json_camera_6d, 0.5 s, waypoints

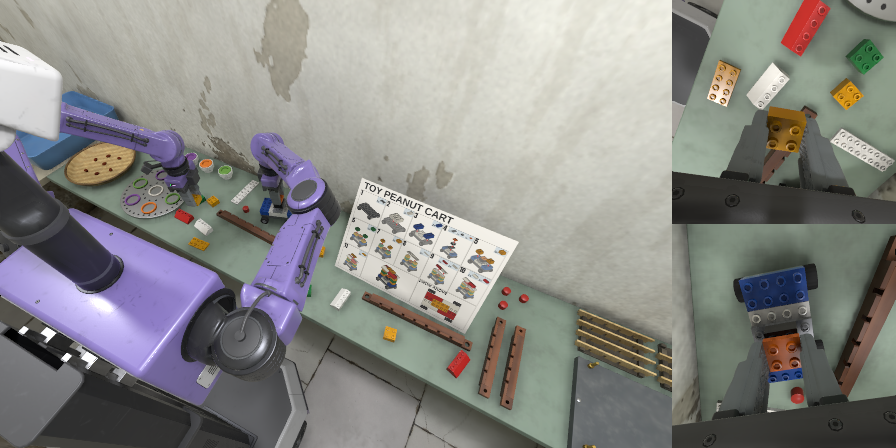R -194 -91 1073, 0 60 80, -15 79 -60, 31. L -456 -83 1029, 1 61 79, 15 -78 60, 31. Base. Camera 896, 0 -61 -79
{"right": {"position": [-0.194, -0.091, 1.073], "rotation": [0.988, 0.124, -0.090, -0.153, 0.788, -0.597], "gripper": 0.031}, "left": {"position": [-0.456, -0.083, 1.029], "rotation": [-0.988, -0.116, 0.098, 0.151, -0.784, 0.603], "gripper": 0.031}, "base": [0.000, 0.000, 0.000]}

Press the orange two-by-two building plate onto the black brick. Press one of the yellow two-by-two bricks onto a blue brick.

{"right": {"position": [-0.194, -0.089, 1.078], "rotation": [0.988, 0.123, -0.091, -0.153, 0.788, -0.597], "gripper": 0.000}, "left": {"position": [-0.457, -0.083, 1.030], "rotation": [-0.989, -0.115, 0.098, 0.151, -0.783, 0.603], "gripper": 0.000}, "base": [0.000, 0.000, 0.000]}
